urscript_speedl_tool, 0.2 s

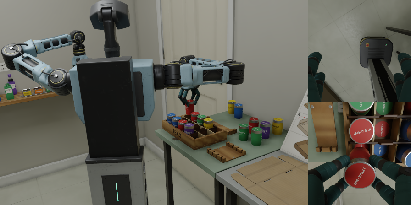R 156 520 1540, 1 100 0, -89 1 -46, 27, tips 19 -21 130, 19 22 130, -19 22 130, -19 -21 131. L -389 356 1515, 0 100 0, 100 0 -4, 112, tips 19 66 131, 19 -66 131, -19 -66 131, -19 66 131. Base. Camera 649, -2 31 95, 100 7 0

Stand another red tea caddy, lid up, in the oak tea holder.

speedl(in_tool([0.000, 0.000, 0.000, 0.00, 0.00, 0.00]), a=5) # right
rq_move(227) # right
set_thumb([0.000, 0.000, 0.000]) # right
set_index([0.000, 0.009, 0.006]) # right
set_middle([0.000, 0.005, 0.005]) # right
set_ring([0.000, 0.000, 0.000]) # right
speedl(in_tool([0.000, 0.000, 0.000, 0.00, 0.00, 0.00]), a=5) # left
rq_move(0) # left
set_thumb([0.000, 0.000, 0.000]) # left
set_index([0.000, 0.000, 0.000]) # left
set_middle([0.000, 0.000, 0.000]) # left
set_ring([0.000, 0.000, 0.000]) # left
set_base([0.000, 0.000, 0.00])
